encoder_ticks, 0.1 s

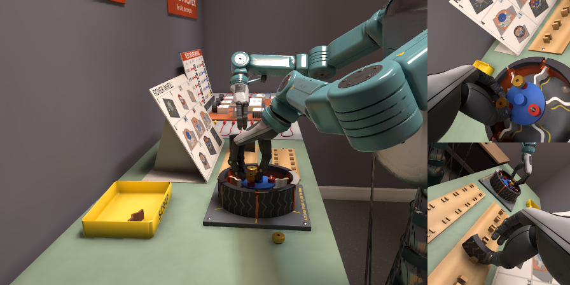R joints 51 46 -33 64 92 -91 -87, 493 -357 93, 0 0 -100, 1 100 0, 24, tips 15 27 125, 24 66 125, 7 66 125. L joints 65 35 -86 116 28 -73 67, 448 78 78, 0 2 -100, -95 32 1, 18, tips 16 -31 124, 24 -63 125, 6 -64 125. Torso joints 341. Base. Camera 421 888 387, 13 -95 -27, -99 -13 -2
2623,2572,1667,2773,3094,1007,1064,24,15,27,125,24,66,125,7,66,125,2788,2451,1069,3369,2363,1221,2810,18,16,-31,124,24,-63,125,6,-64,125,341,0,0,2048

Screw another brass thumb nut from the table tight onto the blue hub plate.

2624,2572,1667,2774,3094,1007,1065,24,15,28,125,23,67,125,7,66,125,2876,2510,1000,3317,2577,1485,2455,2,16,-45,120,23,-56,123,6,-58,122,340,0,0,2048
